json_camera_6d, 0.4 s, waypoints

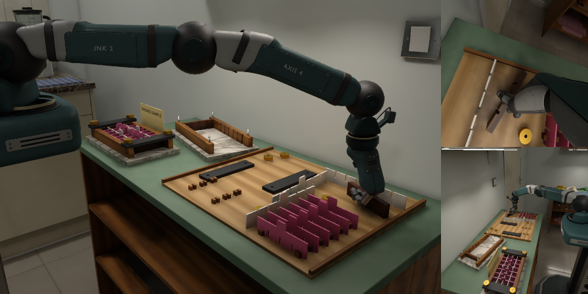R 318 110 893, -6 56 82, 21 81 -54, 0, tips 51 54 114, 19 42 117, 5 40 110. Base. Camera 1254, -1 -94 -33
{"arm": {"position": [0.318, 0.110, 0.893], "rotation": [0.975, -0.142, 0.173, 0.214, 0.813, -0.542], "gripper": 0.000, "thumb": [0.051, 0.054, 0.114], "index": [0.019, 0.042, 0.117], "middle": [0.005, 0.040, 0.110]}, "base": [0.000, 0.000, 0.000]}

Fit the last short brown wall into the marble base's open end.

{"arm": {"position": [0.318, 0.110, 0.893], "rotation": [0.975, -0.142, 0.173, 0.214, 0.813, -0.542], "gripper": 0.000, "thumb": [0.037, 0.060, 0.114], "index": [0.019, 0.042, 0.117], "middle": [0.005, 0.040, 0.110]}, "base": [0.000, 0.000, 0.000]}
